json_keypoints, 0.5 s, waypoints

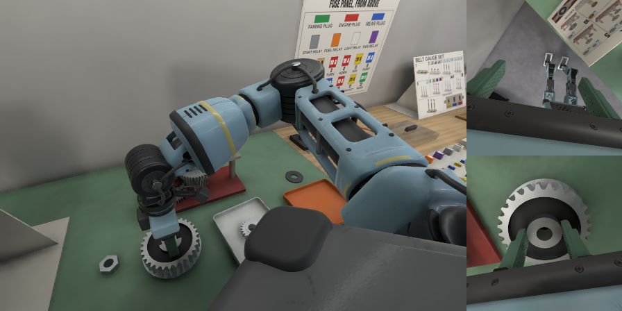R 442 -220 46, 1 -1 -100, -87 50 -1, 50. L 426 261 398, 0 0 -100, 0 -100 0, 110. Base. Head -54 36. Camera 156 -71 491, 48 -65 -58, -81 -59 0
{"right": {"points": [441.5, -218.4, 166.4, 472.3, -237.3, 46.8, 412.0, -202.4, 46.0]}, "left": {"points": [426.0, 260.6, 518.2, 425.9, 195.7, 398.1, 426.0, 325.7, 398.2]}, "base": [0.0, 0.0, 0.000], "head": [-0.937, 0.624]}

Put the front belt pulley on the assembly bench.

{"right": {"points": [441.5, -218.1, 158.2, 468.1, -234.3, 38.5, 416.5, -204.4, 37.9]}, "left": {"points": [425.4, 260.6, 518.4, 425.3, 195.7, 398.3, 425.4, 325.7, 398.4]}, "base": [-0.1, -0.1, 0.000], "head": [-0.936, 0.624]}
